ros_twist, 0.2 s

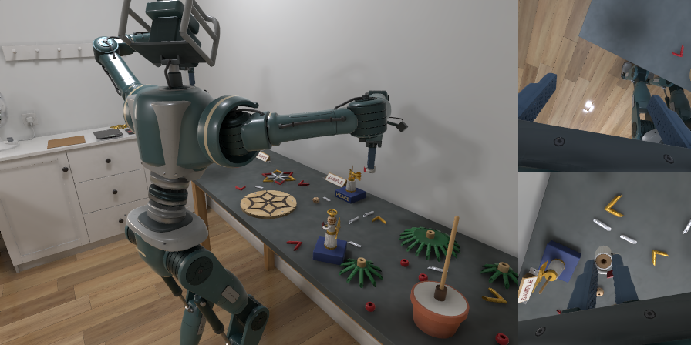R 510 -365 198, 0 -1 -100, -87 -49 0, 19. L 338 441 412, 0 0 -100, 0 -100 0, 110. Base. Camera -477 -837 594, 65 66 -37, 70 -71 -3

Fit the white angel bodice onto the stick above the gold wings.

right_twist: {linear: {x: 0.175, y: 0.168, z: 0.036}, angular: {x: -0.01, y: 0.00, z: 0.81}}
right_gripper: {position: 0.016}
left_twist: {linear: {x: 0.000, y: 0.000, z: 0.000}, angular: {x: 0.00, y: 0.00, z: 0.00}}
left_gripper: {position: 0.110}
cmd_vel: {linear: {x: 0.000, y: 0.000}, angular: {z: 0.00}}
